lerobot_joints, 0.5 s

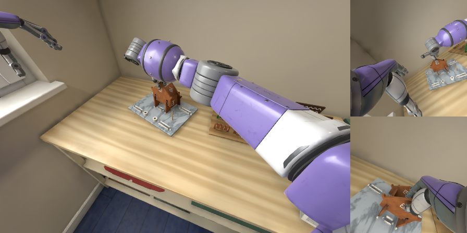R joints 106 13 -73 43 35 -93 89, 700 -208 160, 0 -2 -100, 46 -89 2, 3, tips 15 37 124, 23 55 125, 7 55 125, -10 43 56. L joints 106 33 -39 70 82 -80 -21, 650 151 374, 17 -20 -97, -63 74 -26, 96, tips 15 12 123, 21 -106 124, 4 -106 125, -13 -107 122. Torso joints 429. Base. Camera 161 -35 513, 64 -30 -71, -43 -91 0
{"right_j1.pos": 106.3, "right_j2.pos": 12.7, "right_j3.pos": -73.2, "right_j4.pos": 43.5, "right_j5.pos": 34.9, "right_j6.pos": -93.4, "right_j7.pos": 89.4, "right_grip.pos": 3, "right_thumb_x.pos": 15.4, "right_thumb_y.pos": 37.1, "right_thumb_z.pos": 124.1, "right_index_x.pos": 23.3, "right_index_y.pos": 55.5, "right_index_z.pos": 125.4, "right_middle_x.pos": 6.8, "right_middle_y.pos": 55.1, "right_middle_z.pos": 124.9, "right_ring_x.pos": -10.0, "right_ring_y.pos": 43.2, "right_ring_z.pos": 55.6, "left_j1.pos": 106.5, "left_j2.pos": 32.7, "left_j3.pos": -38.9, "left_j4.pos": 69.9, "left_j5.pos": 82.2, "left_j6.pos": -79.9, "left_j7.pos": -20.7, "left_grip.pos": 100, "left_thumb_x.pos": 15.1, "left_thumb_y.pos": 12.0, "left_thumb_z.pos": 123.1, "left_index_x.pos": 21.1, "left_index_y.pos": -105.7, "left_index_z.pos": 124.2, "left_middle_x.pos": 4.0, "left_middle_y.pos": -106.2, "left_middle_z.pos": 125.3, "left_ring_x.pos": -12.5, "left_ring_y.pos": -106.8, "left_ring_z.pos": 121.6, "t1.pos": 428.6, "forward.pos": 0.0, "left.pos": 0.0, "turn_left.pos": 0.0}

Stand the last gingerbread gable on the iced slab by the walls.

{"right_j1.pos": 105.1, "right_j2.pos": 12.5, "right_j3.pos": -73.3, "right_j4.pos": 43.1, "right_j5.pos": 34.3, "right_j6.pos": -92.4, "right_j7.pos": 90.1, "right_grip.pos": 0, "right_thumb_x.pos": 16.3, "right_thumb_y.pos": 51.5, "right_thumb_z.pos": 118.9, "right_index_x.pos": 22.5, "right_index_y.pos": 48.9, "right_index_z.pos": 123.0, "right_middle_x.pos": 6.0, "right_middle_y.pos": 47.7, "right_middle_z.pos": 121.4, "right_ring_x.pos": -10.0, "right_ring_y.pos": 43.3, "right_ring_z.pos": 55.6, "left_j1.pos": 106.5, "left_j2.pos": 32.7, "left_j3.pos": -38.9, "left_j4.pos": 69.9, "left_j5.pos": 82.2, "left_j6.pos": -79.9, "left_j7.pos": -20.7, "left_grip.pos": 100, "left_thumb_x.pos": 15.1, "left_thumb_y.pos": 12.0, "left_thumb_z.pos": 123.1, "left_index_x.pos": 21.1, "left_index_y.pos": -105.7, "left_index_z.pos": 124.2, "left_middle_x.pos": 4.0, "left_middle_y.pos": -106.2, "left_middle_z.pos": 125.3, "left_ring_x.pos": -12.5, "left_ring_y.pos": -106.8, "left_ring_z.pos": 121.6, "t1.pos": 428.6, "forward.pos": 0.0, "left.pos": 0.0, "turn_left.pos": 0.0}
